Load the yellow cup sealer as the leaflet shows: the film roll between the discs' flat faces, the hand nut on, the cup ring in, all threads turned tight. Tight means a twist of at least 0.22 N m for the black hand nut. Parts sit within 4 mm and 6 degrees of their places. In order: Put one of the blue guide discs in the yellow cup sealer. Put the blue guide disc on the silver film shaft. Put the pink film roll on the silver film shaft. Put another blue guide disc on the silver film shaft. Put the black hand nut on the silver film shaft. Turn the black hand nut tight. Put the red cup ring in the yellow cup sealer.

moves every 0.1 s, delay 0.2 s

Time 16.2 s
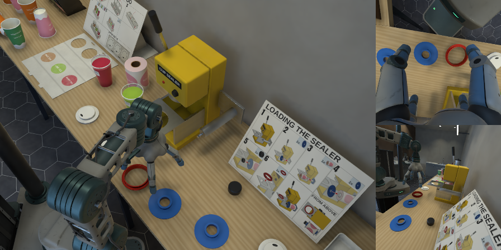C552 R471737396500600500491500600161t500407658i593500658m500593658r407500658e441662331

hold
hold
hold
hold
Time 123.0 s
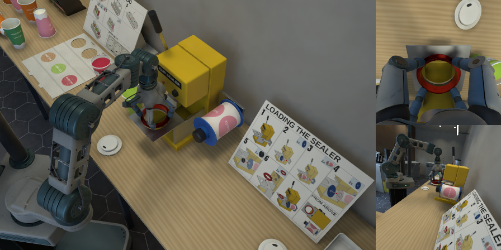C552 R469741451506600506506494600091t500446657i555500658m500556657r445500658e428667386

R498503498499500501500
R500503500498500502500
R501505500497500503500
R501504501497500503500
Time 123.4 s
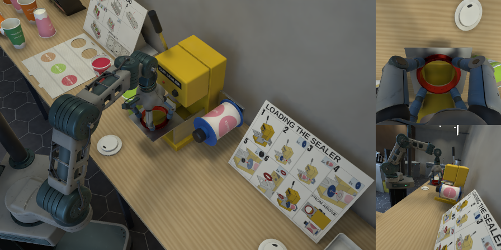C552 R469742450505600504506495600091t500446657i555500658m500556657r445500658e428667386

R501503501497500503500
R501502501497500503500
R501502500
hold
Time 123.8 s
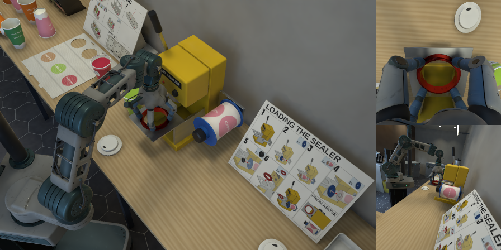C552 R469744450501600500507500600091t500446657i555500658m500556657r445500658e431669390

hold
Rt500512498i482500497m500481497r519500497
Rt500504499i494500499m500493499r506500499
R500499500500499500500t500499500i501500500m500501500r499500500
Rt500497500i503500500m500503500r497500500
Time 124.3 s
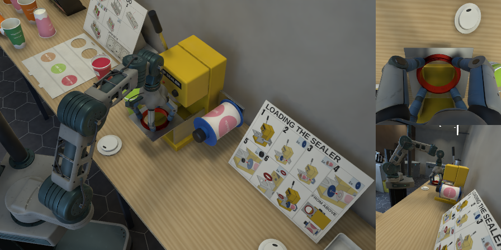C552 R469744451500600500506500600092t500445657i555500657m500556657r444500658e431669390

Rt500495500i505500500m500505500r495500500
Rt500489500i510500500m500510500r490500500
R500497500501500499500t500491500m500507500r492500500
R499493497502501498500t500495500i505500500r495500500
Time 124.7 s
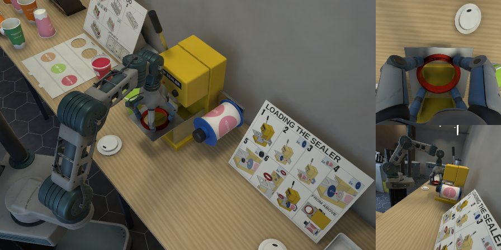C552 R469744451500600499506501600103t500439657i561500658m500561657r439500658e431669390

R497487487503501497500r499500500
R496482475503501497500
R496481461501500499500
R495483450499500501500
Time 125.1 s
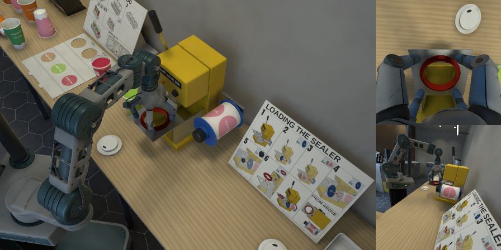C552 R468739446504600503507496600112t500434657i566500658m500565657r435500658e427665383

R494485445498500502500
R494485444498500502500
R494485445498500503500
R495486448498500503500
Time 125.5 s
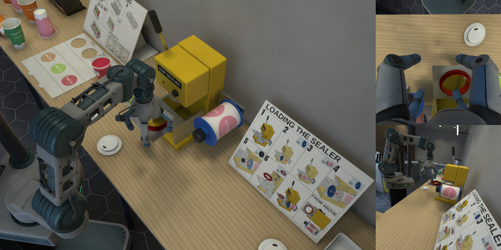C552 R466732423503600502507498600113t500434657i566500658m500565657r435500658e420661365

R497490462498500502500
R498494480498500501500
R499498493
hold
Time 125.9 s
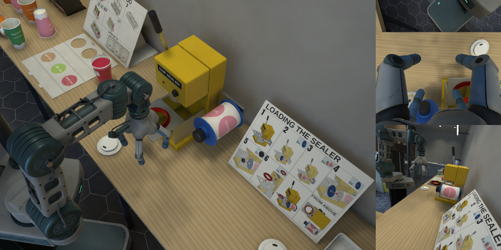C552 R464728407500600500507500600113t500434657i566500658m500565657r435500658e414659355

hold
hold
hold
hold
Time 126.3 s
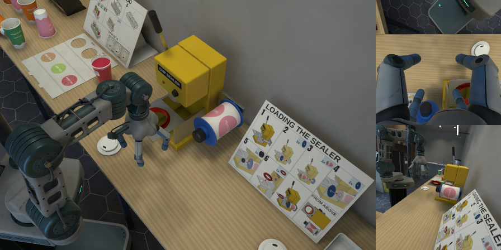C552 R464728407500600500507500600113t500434657i566500658m500565657r435500658e414659355

hold
hold
hold
hold
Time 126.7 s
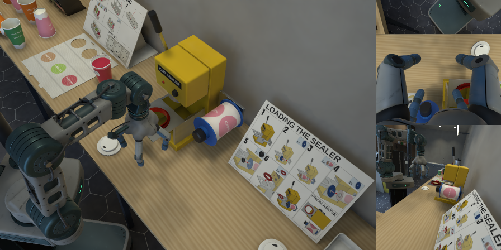C552 R464728407500600500507500600113t500434657i566500658m500565657r435500658e414659355

hold
hold
hold
hold
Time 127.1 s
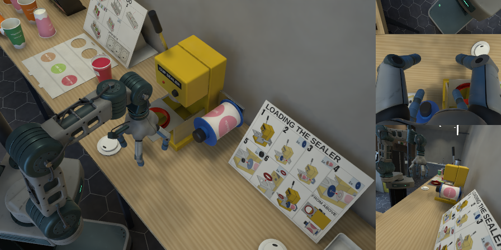C552 R464728407500600500507500600113t500434657i566500658m500565657r435500658e414659355

done
